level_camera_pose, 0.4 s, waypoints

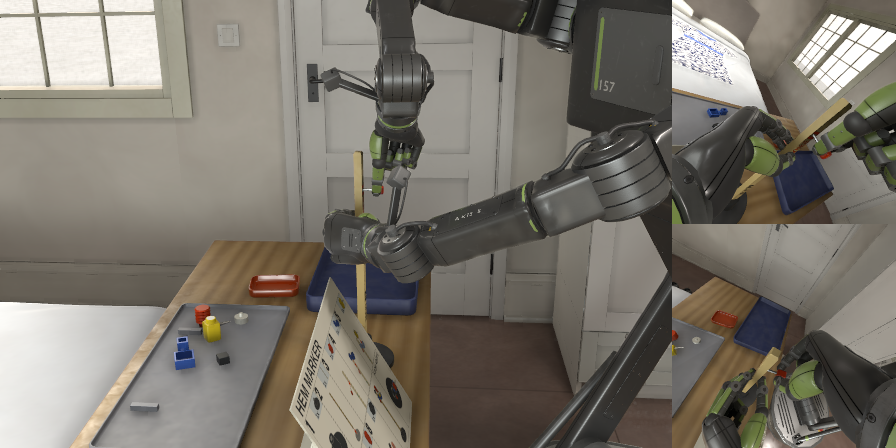R 57 386 1192, -19 98 2, 23 2 97, 1, tips 14 34 124, 17 56 126, 7 46 62, -10 43 56, -22 42 51. L 23 445 1187, 20 23 95, 98 1 -20, 8, tips 16 -34 124, 25 -56 126, 7 -56 127, -10 -43 56, -22 -42 51. Base. Camera 712, -1 35 94, 100 3 0
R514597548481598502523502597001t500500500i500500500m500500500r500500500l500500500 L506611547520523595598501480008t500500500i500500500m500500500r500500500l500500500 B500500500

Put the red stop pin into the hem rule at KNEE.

R513597549480598503524502597000t505516494i502482493r500499500 L506611547521523595598500479000t503485495i498510496m499513494l501501501
